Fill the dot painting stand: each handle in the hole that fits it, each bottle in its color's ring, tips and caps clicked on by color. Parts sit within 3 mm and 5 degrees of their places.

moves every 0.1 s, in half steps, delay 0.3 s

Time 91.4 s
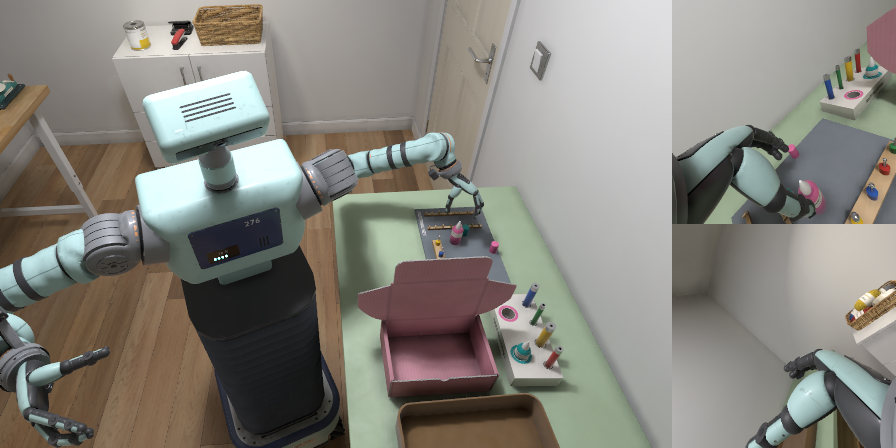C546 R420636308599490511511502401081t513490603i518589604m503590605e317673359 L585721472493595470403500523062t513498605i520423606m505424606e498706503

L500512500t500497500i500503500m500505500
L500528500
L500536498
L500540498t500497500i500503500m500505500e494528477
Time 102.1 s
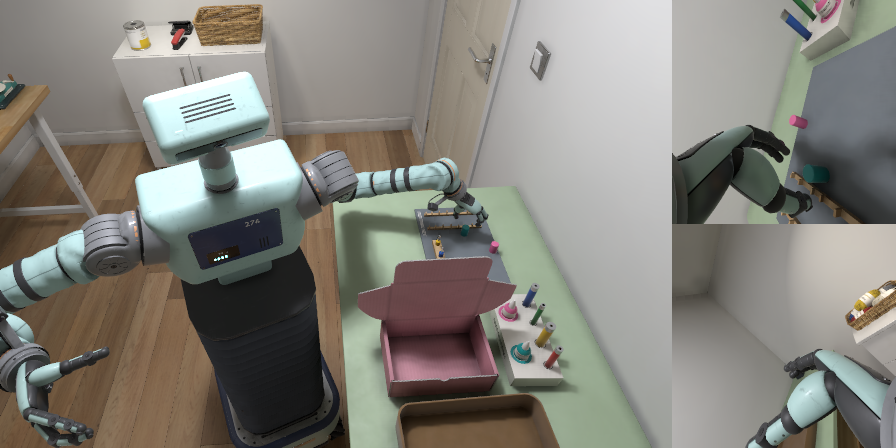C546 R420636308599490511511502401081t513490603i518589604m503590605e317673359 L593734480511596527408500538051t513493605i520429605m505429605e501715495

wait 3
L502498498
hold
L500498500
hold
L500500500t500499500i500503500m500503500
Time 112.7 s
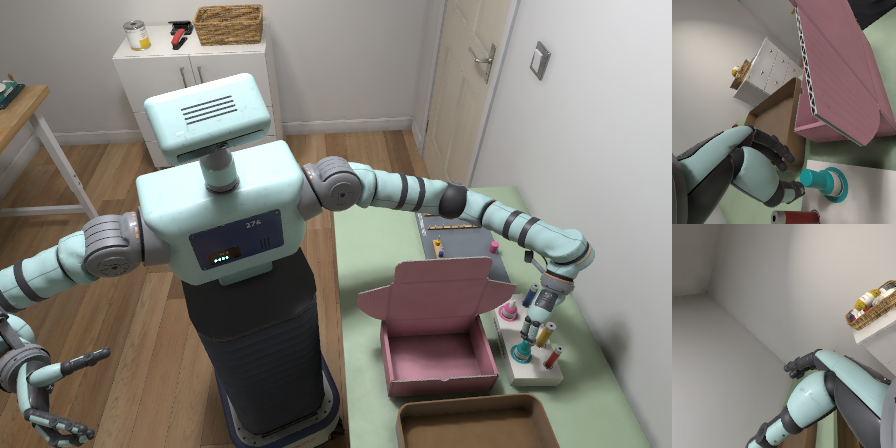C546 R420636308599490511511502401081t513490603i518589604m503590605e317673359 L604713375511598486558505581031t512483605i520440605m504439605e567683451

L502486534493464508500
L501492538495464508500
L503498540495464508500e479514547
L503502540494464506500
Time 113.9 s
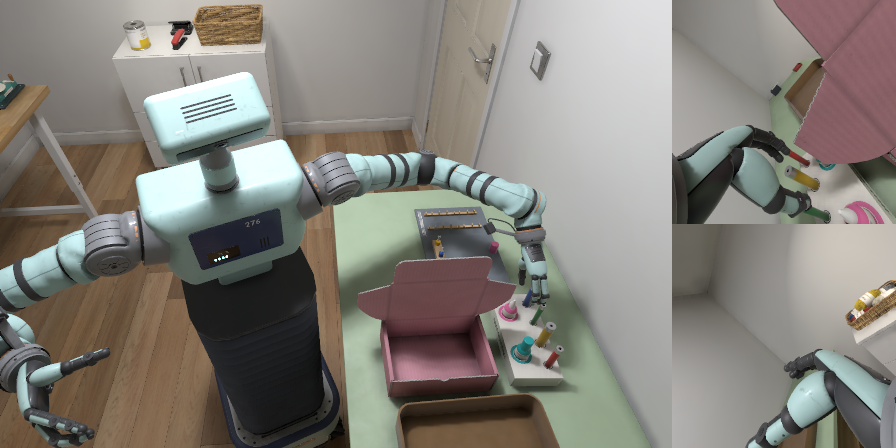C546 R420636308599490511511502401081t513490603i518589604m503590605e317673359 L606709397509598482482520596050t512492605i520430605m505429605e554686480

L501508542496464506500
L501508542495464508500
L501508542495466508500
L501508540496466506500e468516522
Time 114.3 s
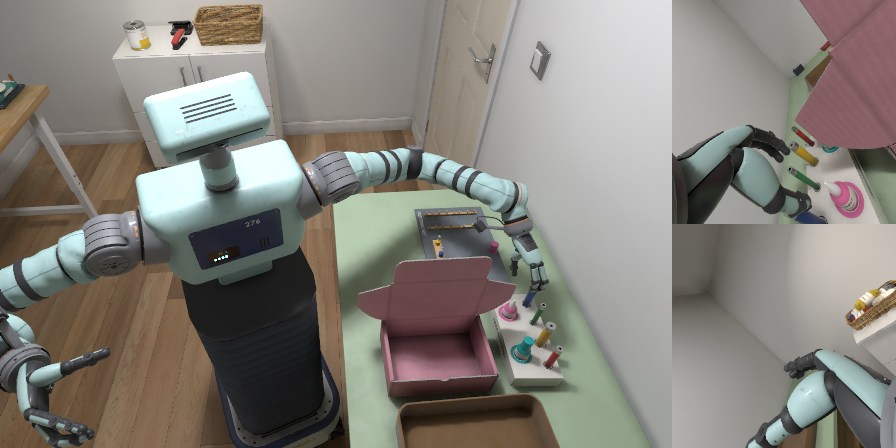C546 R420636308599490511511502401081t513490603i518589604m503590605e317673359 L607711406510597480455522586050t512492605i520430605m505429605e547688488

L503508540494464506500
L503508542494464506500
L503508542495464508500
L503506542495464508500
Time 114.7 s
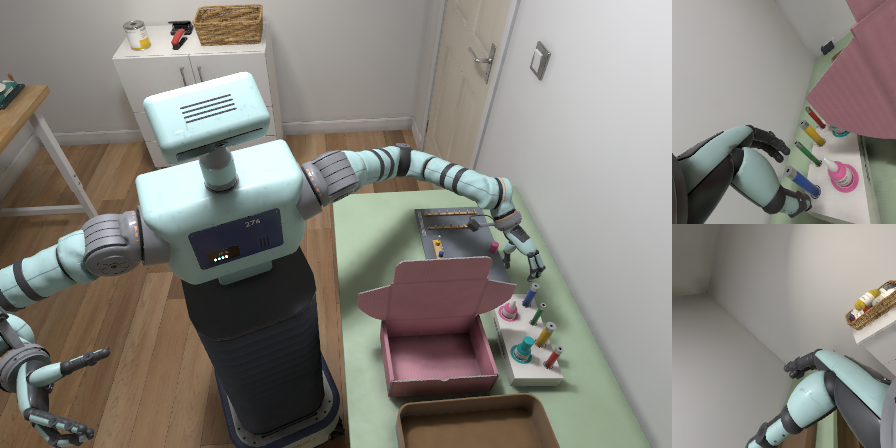C546 R420636308599490511511502401081t513490603i518589604m503590605e317673359 L607714415510597478432523570050t512492605i520430605m505429605e540690494

L501506540496464506500
L501508540496464506500
L503508542496464506500
L503508542495464508500
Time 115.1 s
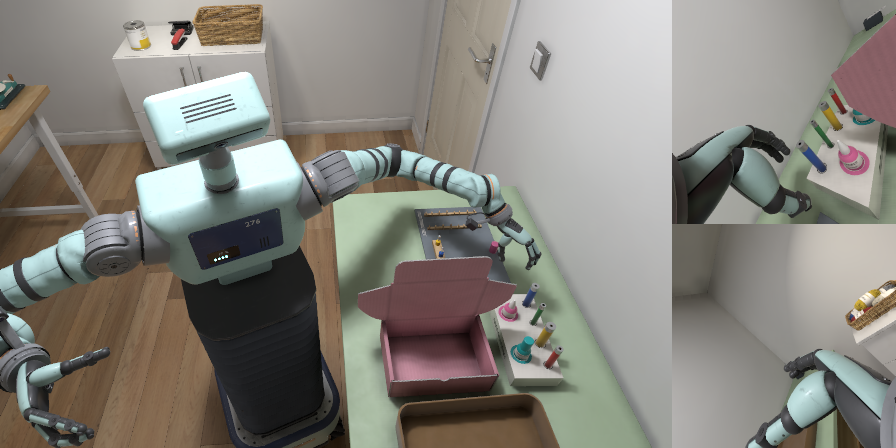C546 R420636308599490511511502401081t513490603i518589604m503590605e317673359 L608716425511597477414521547050t512492605i520430605m505429605e534692498

L503508540495466508500
L503508540496466506500
L503508540496464506500e484520497
L503510540496464506500
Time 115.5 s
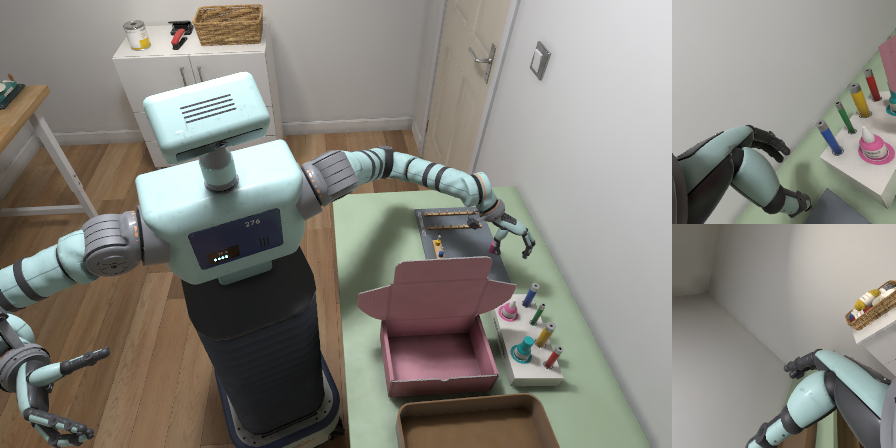C546 R420636308599490511511502401081t513490603i518589604m503590605e317673359 L609718434512596476404518521050t512492605i520430605m505429605e529695499

L501512542496464506500
L501512542495464508500
L503514542495464508500
L503518540496464506500
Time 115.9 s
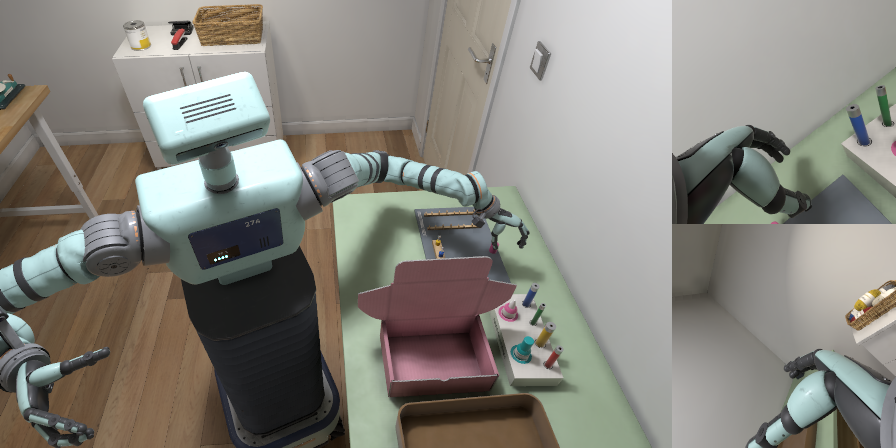C546 R420636308599490511511502401081t513490603i518589604m503590605e317673359 L610721444515596476401513490050t512492605i520430605m505429605e524700499

L503522540496464506500
L503526542495464508500
L501530542495464508500
L501532538496468506500
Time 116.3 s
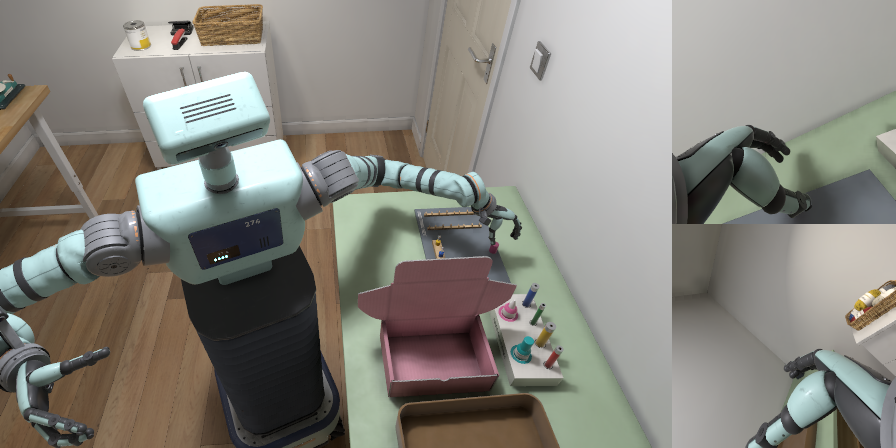C546 R420636308599490511511502401081t513490603i518589604m503590605e317673359 L610726453517596476407507463050t512492605i520430605m505429605e522703498

L502530530498474504500
L501522520500484504500
L499508508500494502500
hold
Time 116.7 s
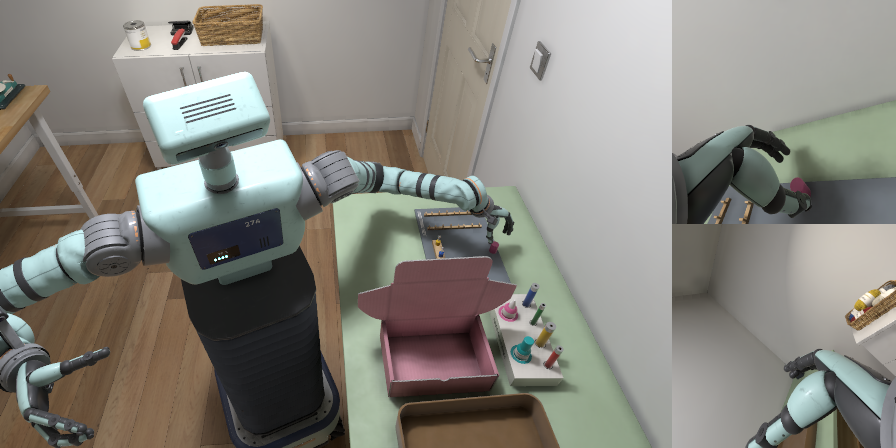C546 R420636308599490511511502401081t513490603i518589604m503590605e317673359 L611732461517596476418501443050t512492605i520430605m505429605e521706496

hold
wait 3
L502498500
hold
L500496500
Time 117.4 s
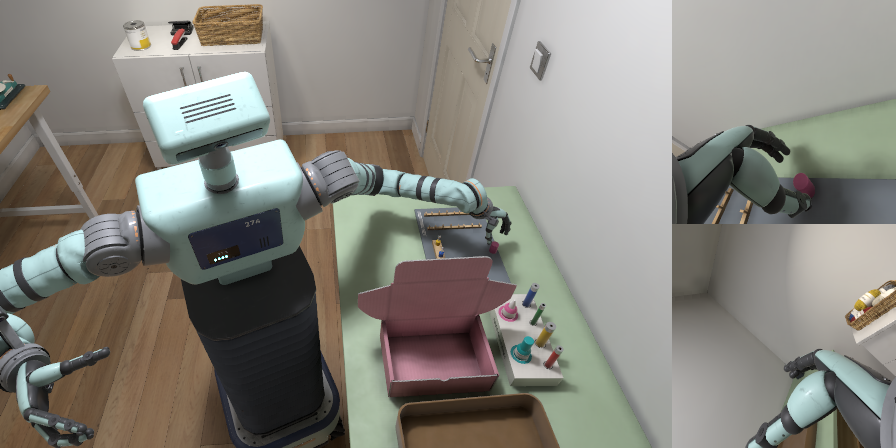C546 R420636308599490511511502401081t513490603i518589604m503590605e317673359 L611735462517596477421500439050t512492605i520430605m505429605e521708495

hold
hold
L500510500t500495500i500506500m500505500
L500522500
L498528500t500495500m500505500
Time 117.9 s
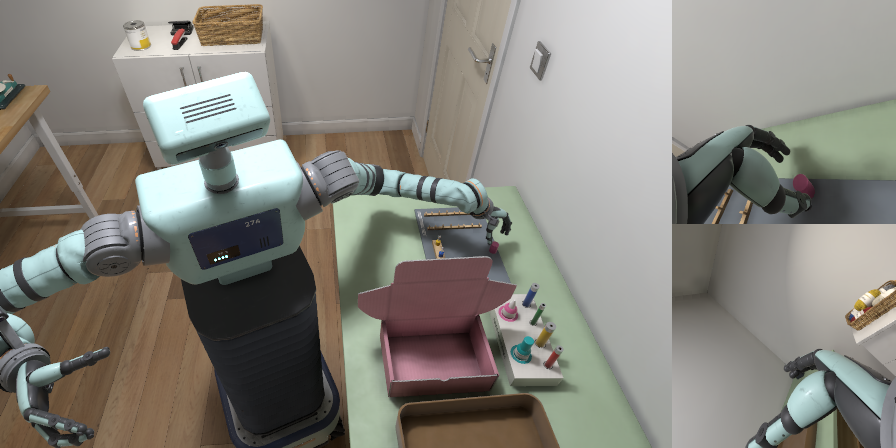C546 R420636308599490511511502401081t513490603i518589604m503590605e317673359 L611735462517596477421500439050t512492605i520430605m505429605e521708495

L498528500t500495500i500505500m500505500
L500522500i500505500m500505500
L500514500t500496500m500505500
L498508500t500496500i500505500m500505500
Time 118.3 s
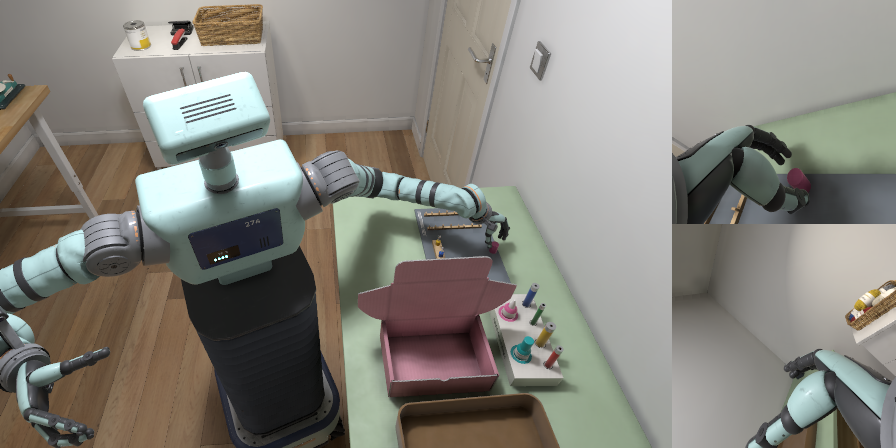C546 R420636308599490511511502401081t513490603i518589604m503590605e317673359 L611741462517596477421500439039t512487605i520436605m505435605e519710493

L500504502t500495500i500504500m500505500
L500502502t500495500i500504500m500505500
Lt500495500i500504500m500505500
Lt500495500i500504500m500505500
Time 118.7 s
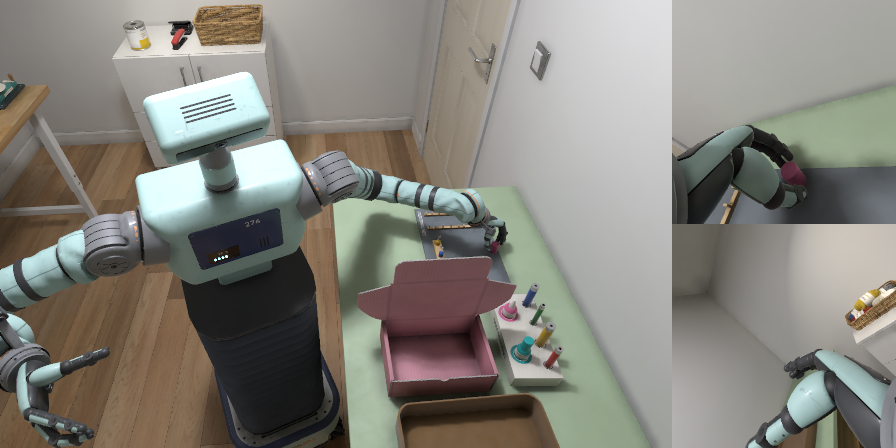C546 R420636308599490511511502401081t513490603i518589604m503590605e317673359 L611743462517596477421500439030t513483605i520441605m505440605e519711493

Lt500495500i500504500m500506500
Lt500495500i500505500m500506500
L500496500t500499499i500505500m500501499
L500490500t500497499i499500500m500502499
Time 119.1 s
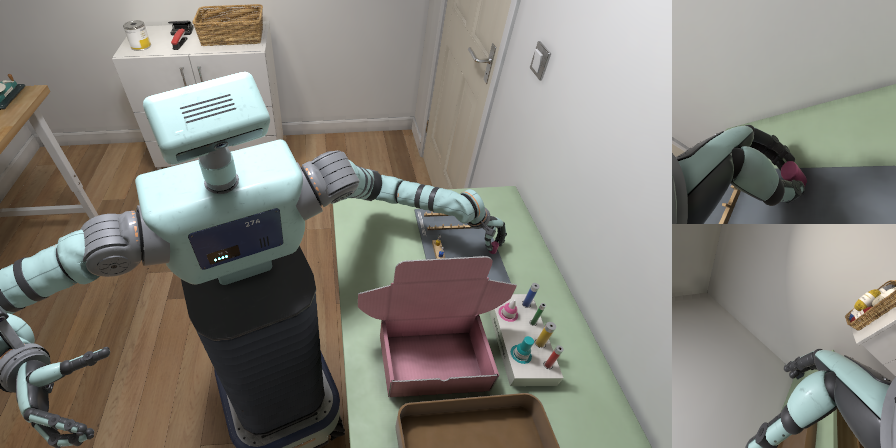C546 R420636308599490511511502401081t513490603i518589604m503590605e317673359 L611744462517596477421500439019t513478605i520446605m505446606e519711493

L500482500t501489497i499503499m500505498
L500472500t502481495i498506498m499509497
L498466502
L498466502t501484495i499508497
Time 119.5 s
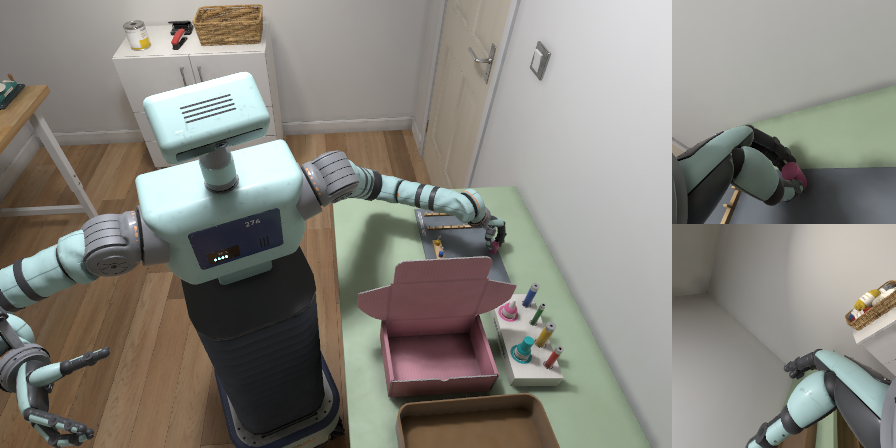C546 R420636308599490511511502401081t513490603i518589604m503590605e317673359 L611743462517596477421500439017t513478605i520448606m505448605e519711493

L500470500m500509496
L500482500
hold
hold
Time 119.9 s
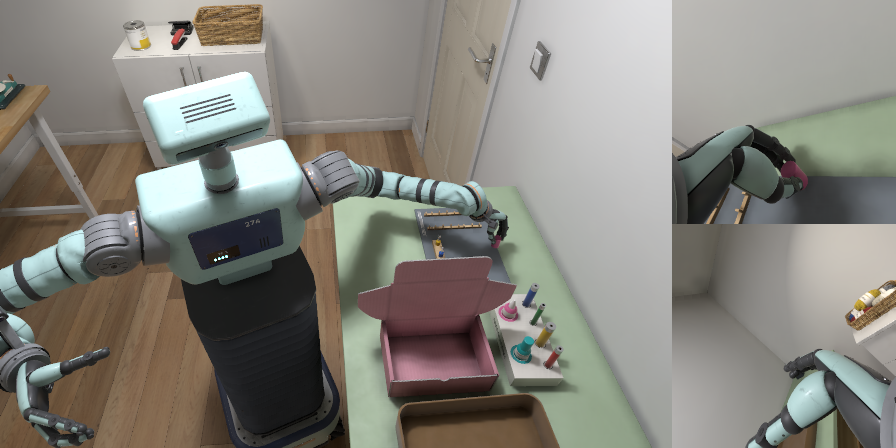C546 R420636308599490511511502401081t513490603i518589604m503590605e317673359 L611736462518596477421500439014t513475605i520448605m505449606e520709494

hold
L497492484500508498500
L496484466500518498500
L495480454502528500500
L494476447502532500500
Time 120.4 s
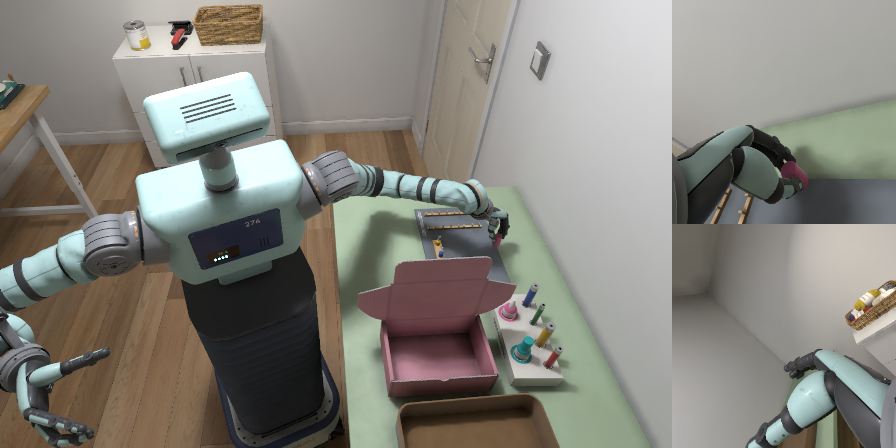C546 R420636308599490511511502401081t513490603i518589604m503590605e317673359 L611735462517596477421500439014t513475604i521448605m505449606e521709494

L494474445502534498500t500484495
L494474445502536498500t500481493i498508497m500510495
L494476445502536500500t501479493i498509497m500511495
L496476448502534500500t502478492i498510496m499512494
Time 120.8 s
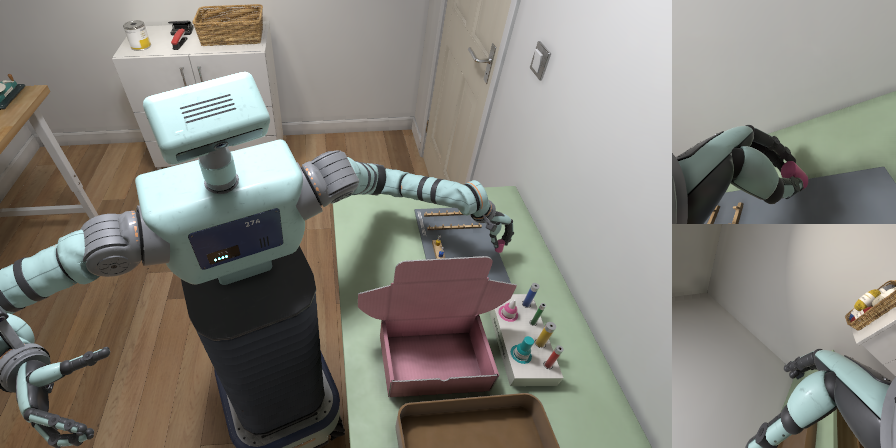C546 R420636308599490511511502401081t513490603i518589604m503590605e317673359 L610731452514596476411501455014t513475604i521448605m505449606e523707494

L496474448502534500500
L494474447502534498500i498510497
L494474447500534498500
L494474447500534500500
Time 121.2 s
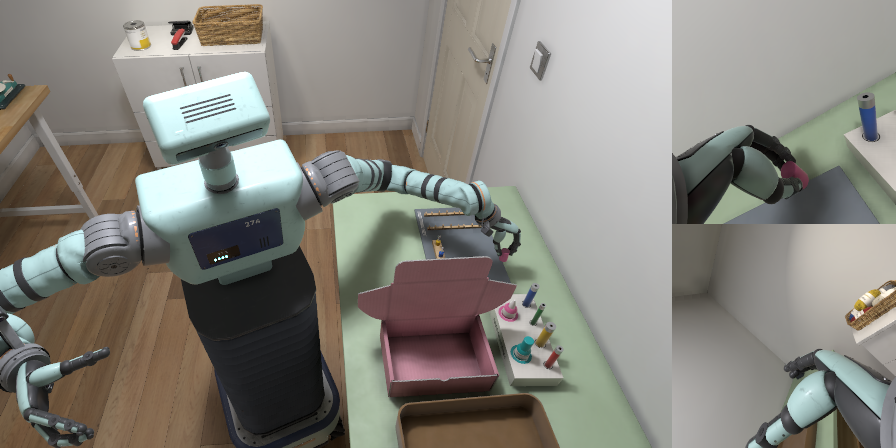C546 R420636308599490511511502401081t513490603i518589604m503590605e317673359 L609726440508597475402503481014t512475604i520448605m506448606e528703495

L494476445502534500500
L494476445502536498500
L494478445502536498500
L494482445502534500500
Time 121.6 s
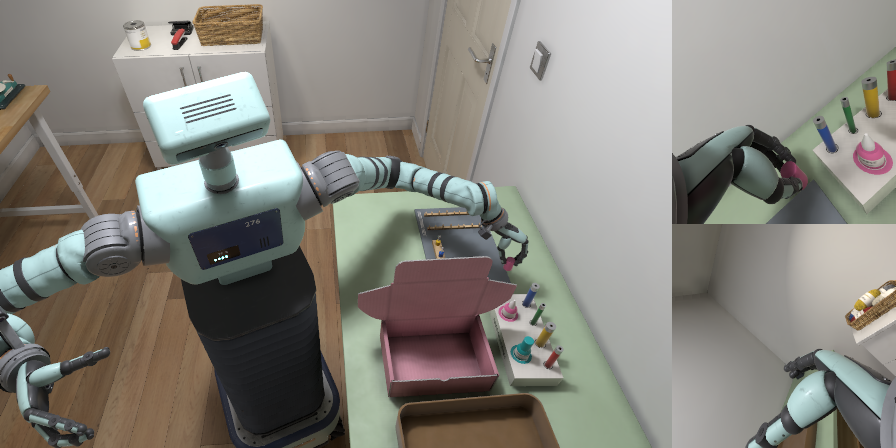C546 R420636308599490511511502401081t513490603i518589604m503590605e317673359 L608721428502597475400504507014t512475604i520448605m504449605e534699493

L494486443502534500500
L494492443502532500500
L494502449500528500500
L493508459500520498500
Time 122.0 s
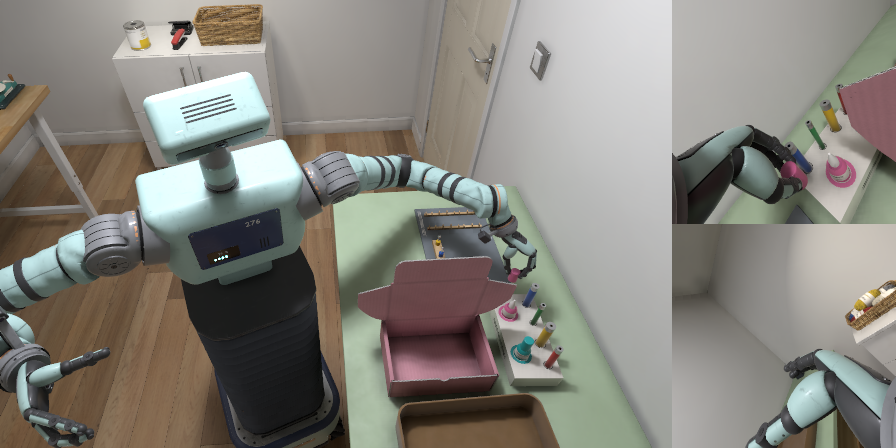C546 R420636308599490511511502401081t513490603i518589604m503590605e317673359 L606717415496598478406504534014t512475604i520448605m504449605e542695489

L496506478500510498500
hold
hold
hold
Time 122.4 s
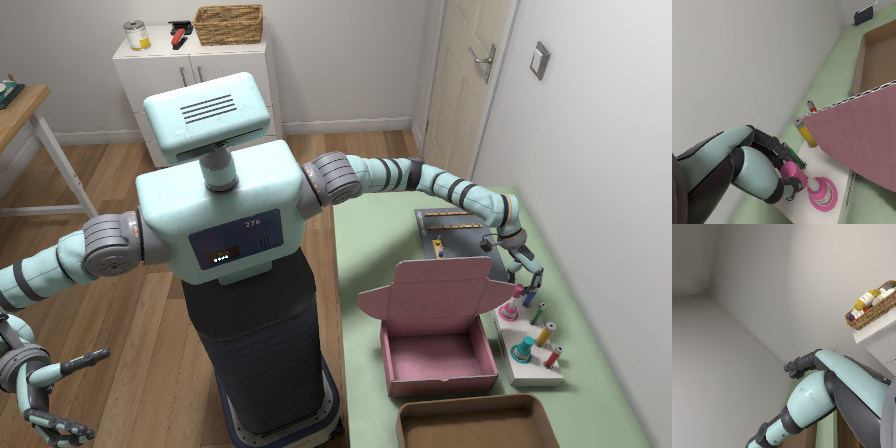C546 R420636308599490511511502401081t513490603i518589604m503590605e317673359 L605718403492598482415503553014t512475604i520448605m504449605e548694483

hold
hold
L498498502
hold
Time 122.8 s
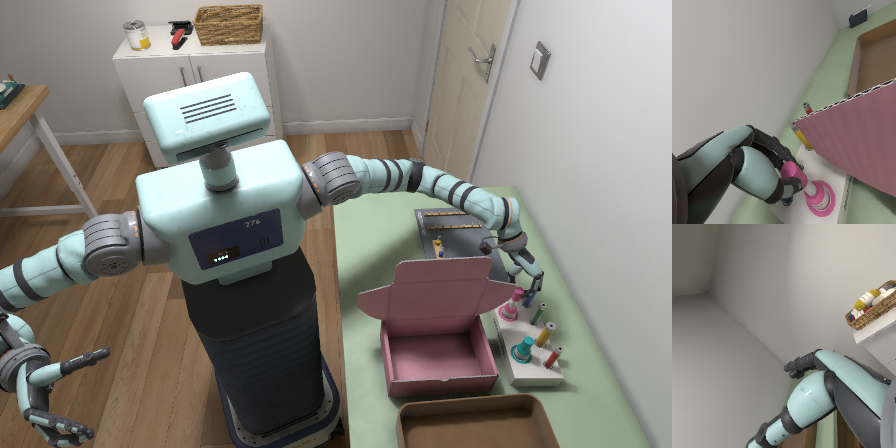C546 R420636308599490511511502401081t513490603i518589604m503590605e317673359 L605719403492598481416504553014t512475604i520448605m504449605e548694483

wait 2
L498506502500500502500t502475490i498512495m500513494
L498518500i497513495
L498522500t502474489m500514493
L498522502
L498522502t502477491i498511496m500513494
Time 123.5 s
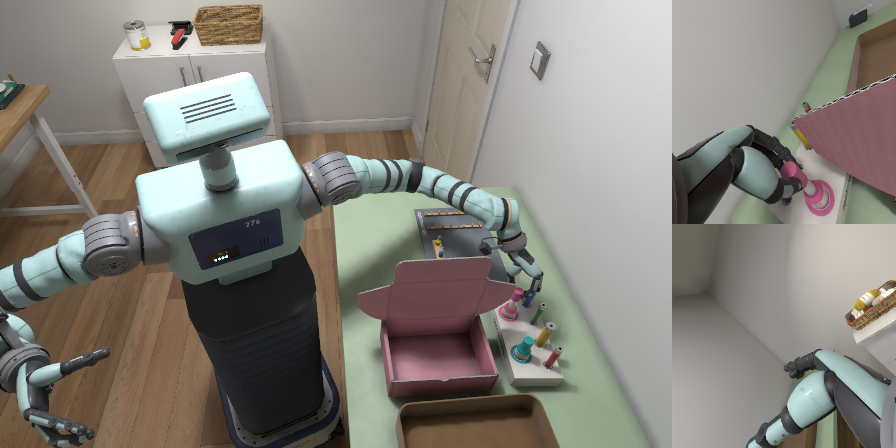C546 R420636308599490511511502401081t513490603i518589604m503590605e317673359 L605719403492598481416503553013t512475604i520448605m504449605e548695483

L498520502t502482494i499509497m501510495
L498520502
L500518502
L498518502t502480493i499510496m499511495
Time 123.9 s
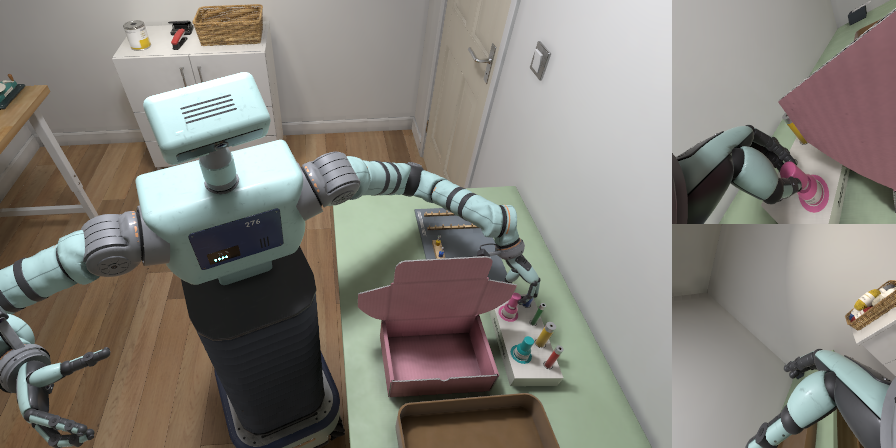C546 R420636308599490511511502401081t513490603i518589604m503590605e317673359 L605725403492598481415503553013t512474604i519448605m504449606e546698482

L498520502t502478492i498511496m499513495
L502520502500500502500t502476490i498513495m499514494
L502516502t503474489i497512496
L500506502
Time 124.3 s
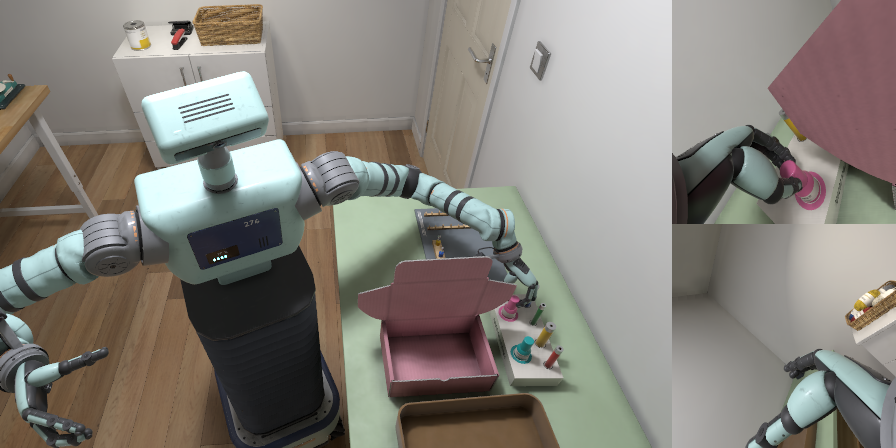C546 R419636308599490511511502401081t513490603i518589604m503590605e317673359 L605728403492598481416504553014t512474604i520448605m506448605e545699482

L500498502
L500490502
L500486502
hold
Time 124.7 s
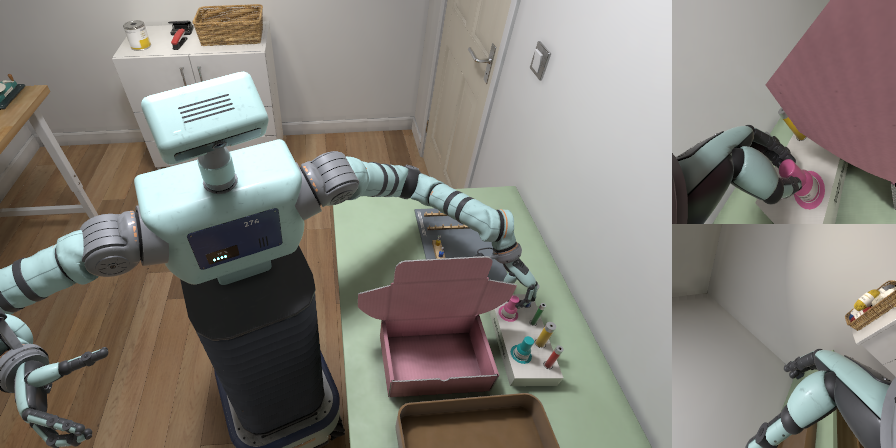C546 R419636308599490511511502401081t513490603i518589604m503590605e317673359 L605728403492598480416504553013t512474604i520448605m505447605e545699482

L498492502
hold
hold
hold
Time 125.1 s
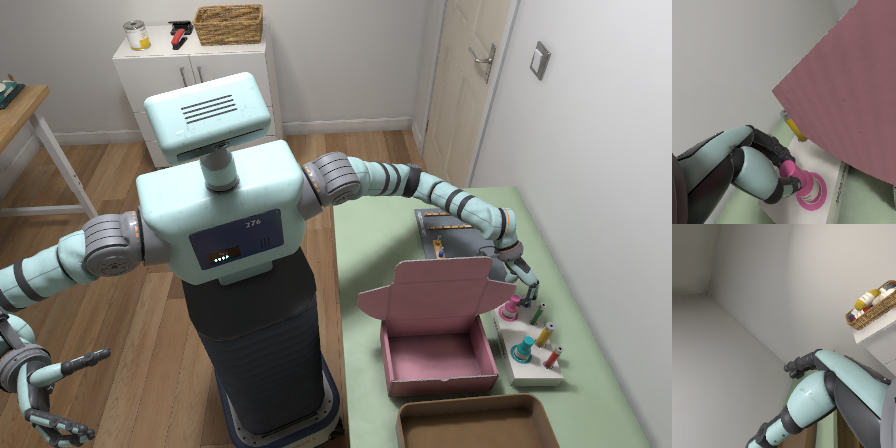C546 R420636308599490511511502401081t513490603i518589604m503590605e317673359 L605727403491598481415503553014t512474604i520448605m505447606e546698483

L498500500t503481493i499510497m499512495
L498504500t501493498i500503499m500504498
Lt500501500i500499500m500499500
L498492504t500501500m501498500
L491472511502506498500t500502500i499498500m500498500e497492510
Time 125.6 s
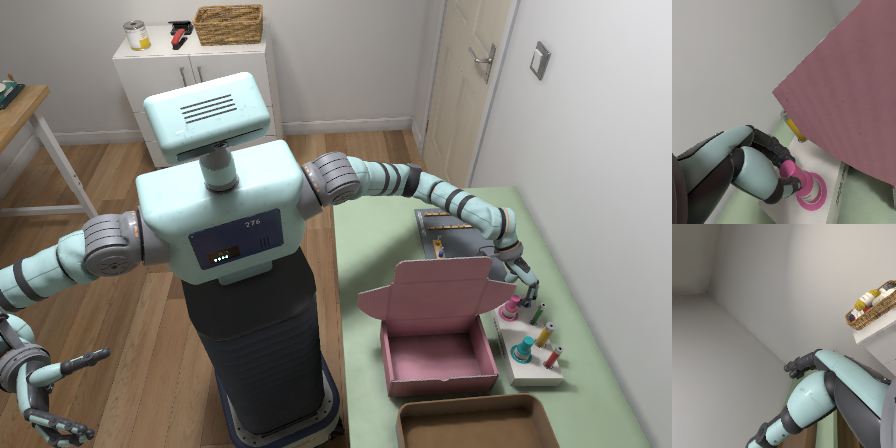C546 R420636308599490511511502401081t513490603i518589604m503590605e317673359 L605727403491598481416503553014t512474604i520447605m505447606e546699482

L480456523504512494500t500502500i499498500m500498500
L467464540507520490500t500505500i500494500m500494500
L456482553509528487500t500510500i500489499m500489499
L450492561511532485500t500511500i499492498m500490497
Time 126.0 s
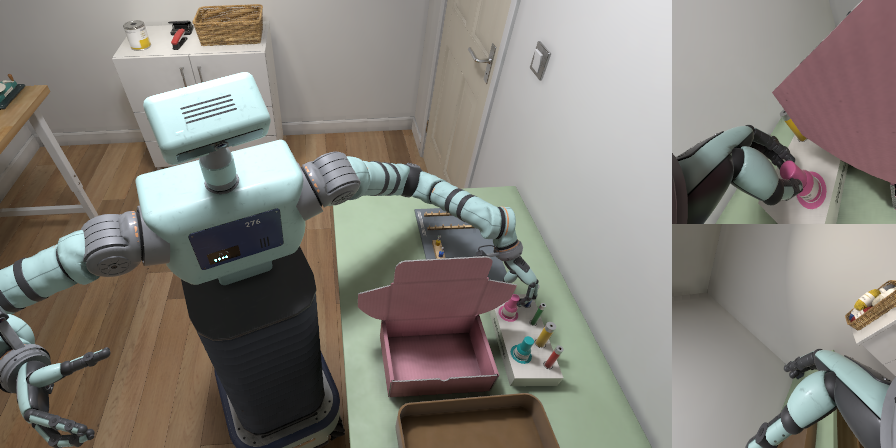C546 R420636308599490511511502401081t513490603i518589604m503590605e317673359 L604725404492598482417503555018t512476604i520446606m505445606e545698483

L450498561511534487500t501508500
L456500557511534487500i500499500m500498500e449500540
L460502557513534487500m500502501e447500538
L464502558513534487500t500501500i500503501
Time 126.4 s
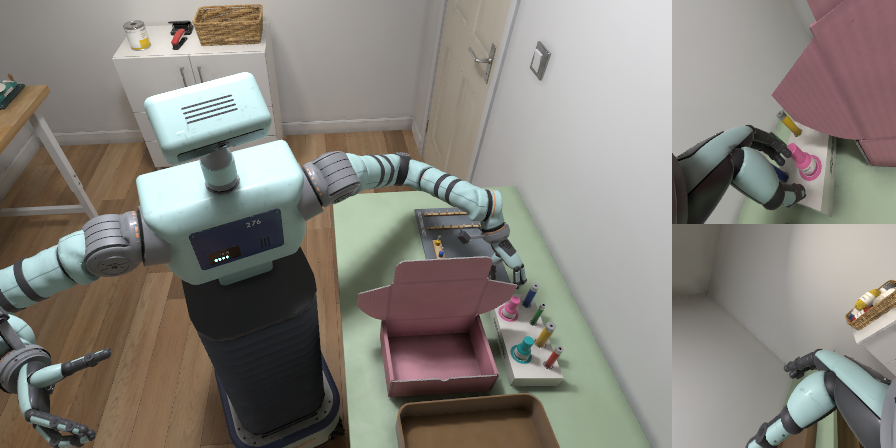C546 R420636308599490511511502401081t513490603i518589604m503590605e317673359 L595721416500599490431507572041t512486604i520432605m505432605e535694496

L468504558511534485500
L470510560511532485500i500501500
L468516560511532487500
L450522549511530489500e432512519
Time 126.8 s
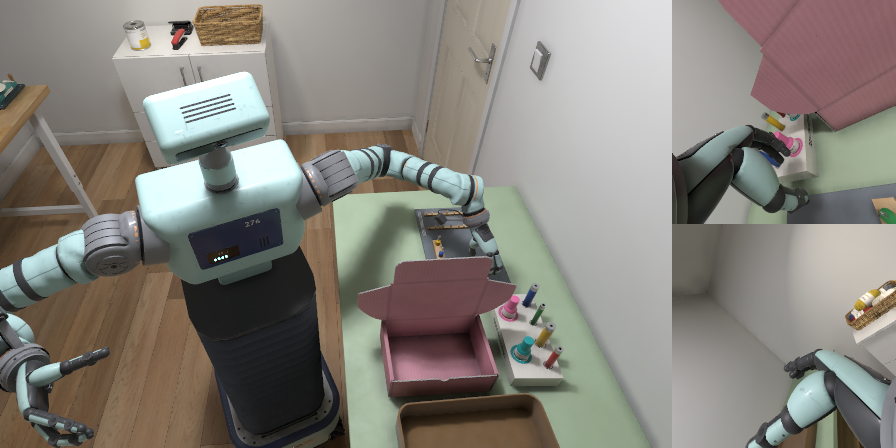C546 R420636308599490511511502401081t513490603i518589604m503590605e317673359 L587721427508600497450507586044t513488604i520432605m505432605e526694502

L435530537509528489500
L446538530509524491500
L466542524507518492500
L485526513504510496500
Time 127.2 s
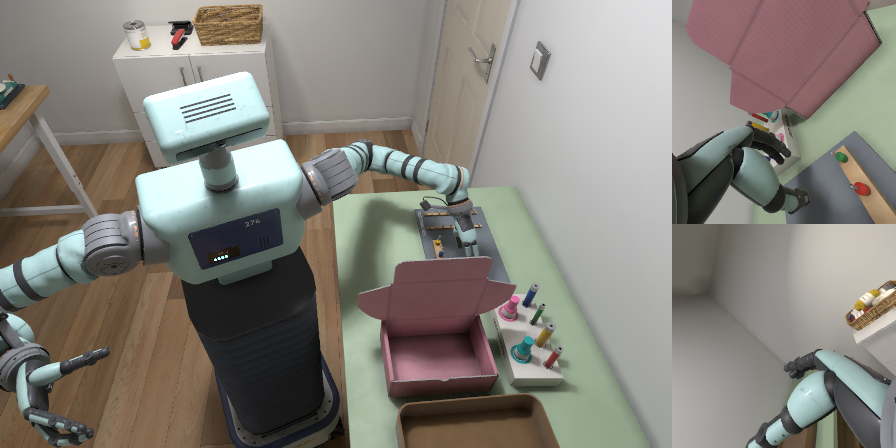C546 R420636308599490511511502401081t513490603i518589604m503590605e317673359 L579725439520598502473504596043t513488604i520433605m505433605e512695507

L498508506
hold
hold
hold
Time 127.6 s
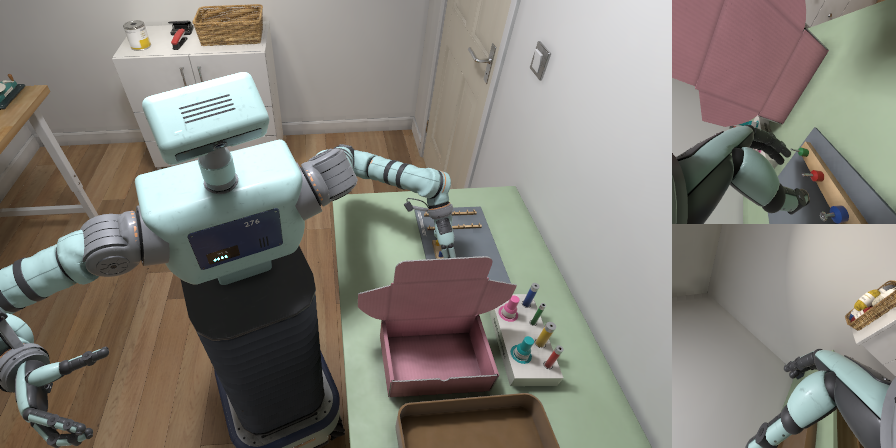C546 R419636308599490511511502401081t513490603i518589604m503590605e317673359 L571732444526596503487500599043t513488604i520433605m505433605e500699507

hold
L500512498t500495500i500505500m500505500
L500528498
L500534498i500505500m500505500
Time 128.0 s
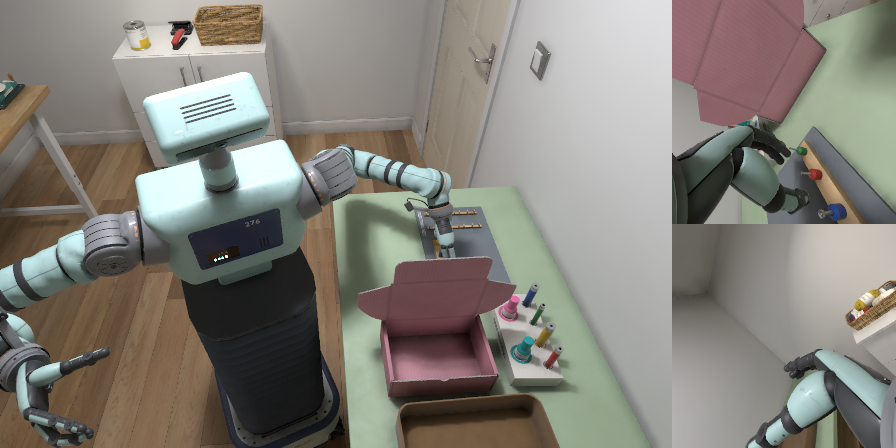C546 R420636308599490511511502401081t513490603i518589604m503590605e317673359 L571733444526597503487500599043t513488604i520433605m505433605e501699507

L500534500t500496500i500505500m500505500
L500526500t500496500i500505500m500505500
L500520500i500505500m500505500
L500512500t500496500i500505500m500506500
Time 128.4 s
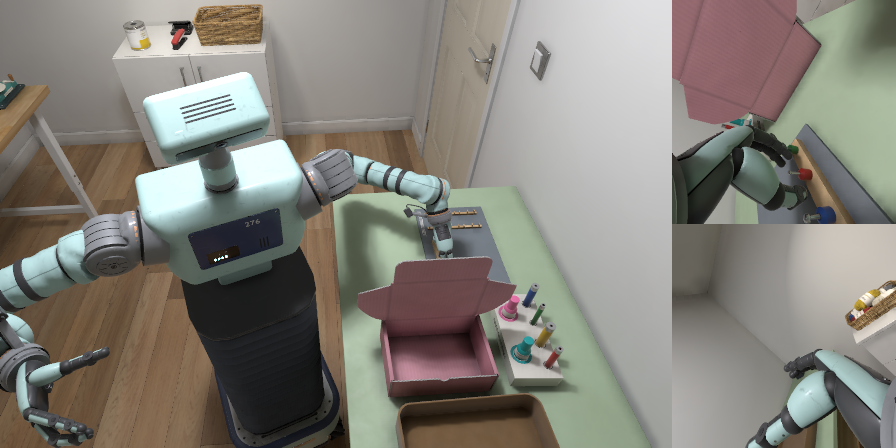C546 R420636308599490511511502401081t513490603i518589604m503590605e317673359 L571740444526597503487500599033t513484604i520439605m505438605e499703505

L500506500t500496500i500505500m500505500e494510494
L500502500t500496500i500505500m500506500
Lt500496500i500505500m500506500
Lt500496500i500505500m500506500
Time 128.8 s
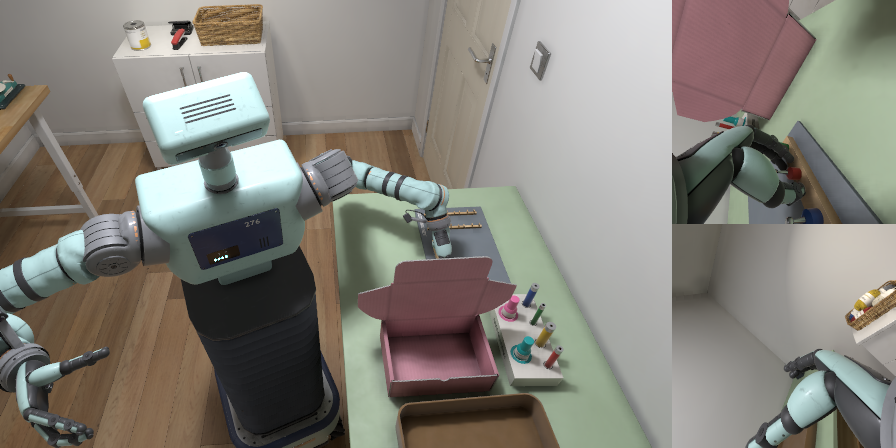C546 R420636308599490511511502401081t513490603i518589604m503590605e317673359 L571744444526597503487500599022t513479604i520445605m505445606e498706503

Lt500496500i500505500m500506500
Lt500495500i500505500m500506500
Lt500495500i500505500m500501500
L500492502t499500500i500506500m500500499
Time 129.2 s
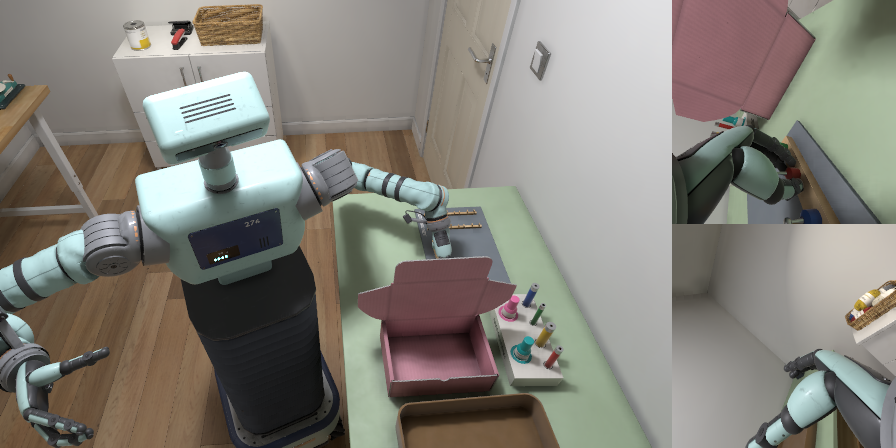C546 R420636308599490511511502401081t513490603i518589604m503590605e317673359 L571744444526597503487500599011t513475605i520450605m505452606e498706503

L500486502t500494498i499503498m500505497
L500480500t501490497i499504498m500508497
L500474500t501488496
L500472502t501488496i499504498
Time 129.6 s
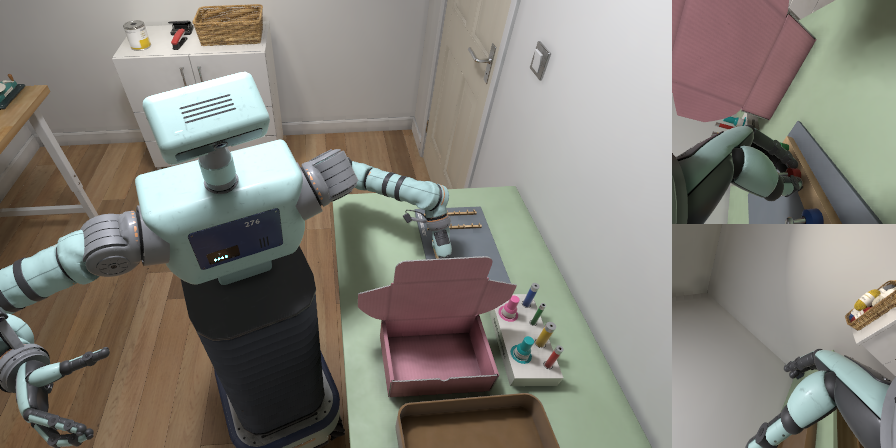C546 R420636308599490511511502401081t513490603i518589604m503590605e317673359 L571743444526597504487500599009t513474605i521453606m505452606e498706503

L500476502i499505498
L500486500m499507497
hold
hold
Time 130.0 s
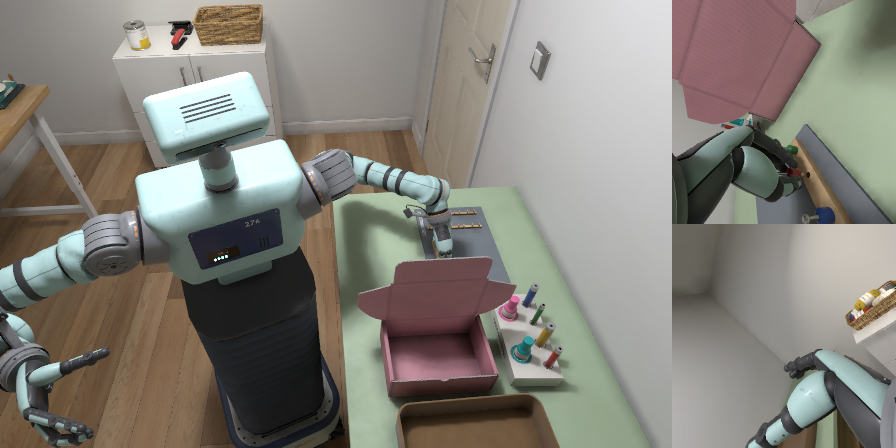C546 R420636308599490511511502401081t513490603i518589604m503590605e317673359 L571738444526597504487500599007t513473604i520453605m506453606e499702505

hold
hold
L502498500
hold
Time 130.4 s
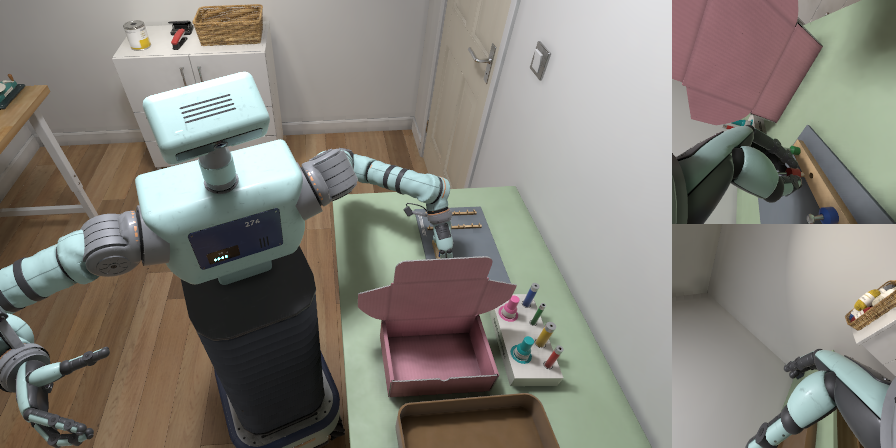C546 R420636308599490511511502401081t513490603i518589604m503590605e317673359 L571737444526597504487500599006t513472604i520454605m505453606e500701506

L502498500
hold
hold
L514474499
L532448494500498500500e546476507
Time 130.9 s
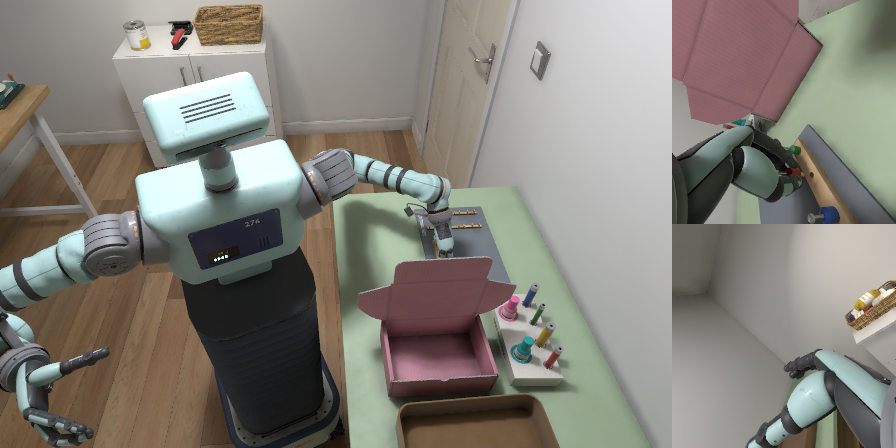C546 R420636308599490511511502401081t513490603i518589604m503590605e317673359 L571737444526597504487500599006t513472604i520454605m505453606e500701506

L547438481
L559436464502496500500
L562448440502494500500m500508496
L562462424500494498500t501488497i498506498
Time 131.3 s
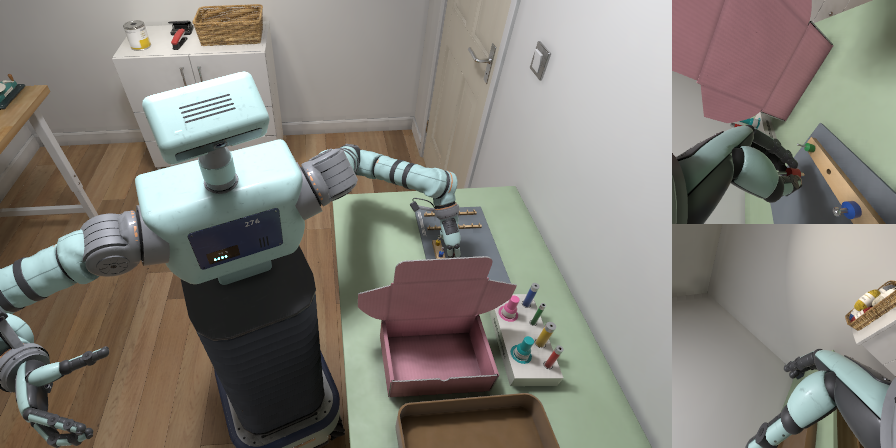C546 R419636308599490511511502401081t513490603i518589604m503590605e317673359 L576730443526597504486500599006t513472604i520454605m505453606e505699507

L566466421500494498500t501486495i498507497m499509495e598486451
L570468423500494498500t501485495e594484443
L570468425502496498500e589476440
L568466425500496498500
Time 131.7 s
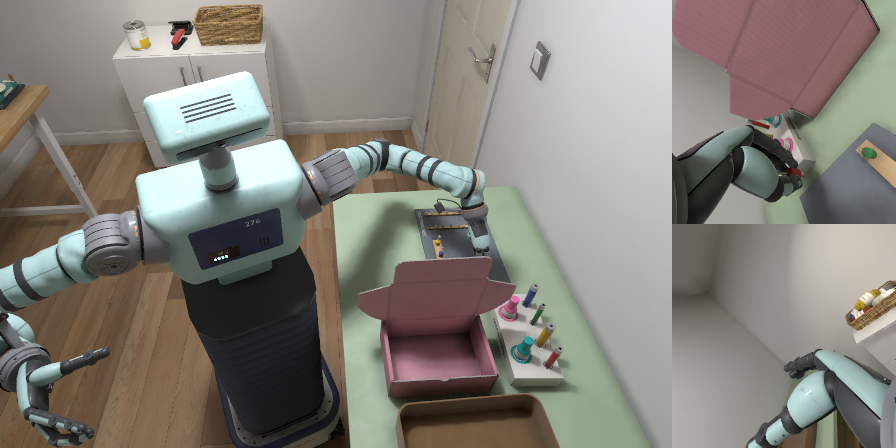C546 R420636308599490511511502401081t513490603i518589604m503590605e317673359 L590720429525597506482499598006t514473604i520454605m506454606e526691503

L568464425500494498500
L566466423500494498500
L556472416500494498500
L543476407500494496500e554468418
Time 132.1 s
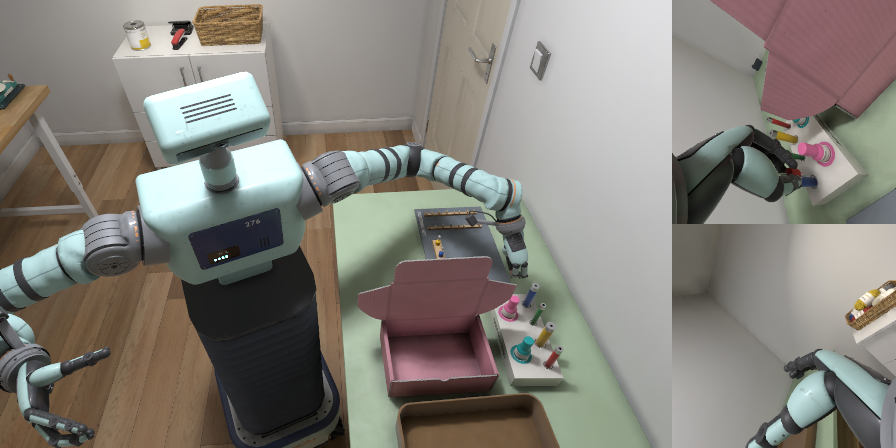C546 R420636308599490511511502401081t513490603i518589604m503590605e317673359 L606713412525597508479498598006t514472604i520454605m504454606e547686490

L525484400500496496500e546474415
L507494398500496498500e538482415
L495504401500494498500e526500422
L491512407
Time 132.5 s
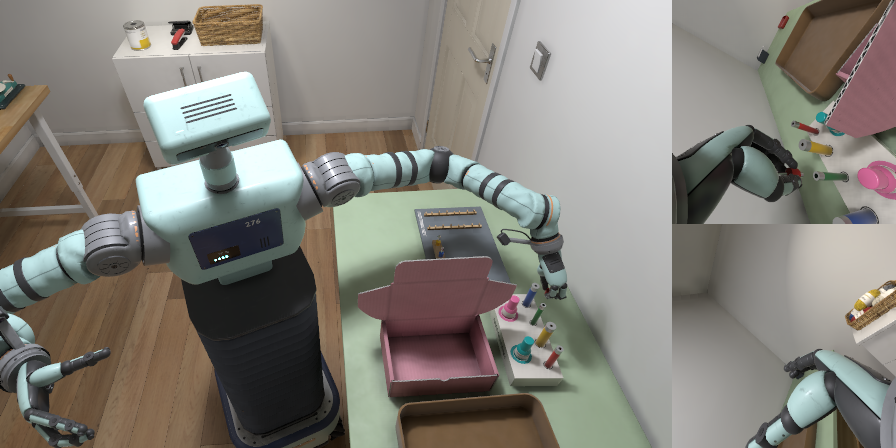C546 R420636308599490511511502401081t513490603i518589604m503590605e317673359 L618707389525596511474496596006t514472604i520454605m504454605e564675468

L493524427498498498500
L497532452
L498524476
hold
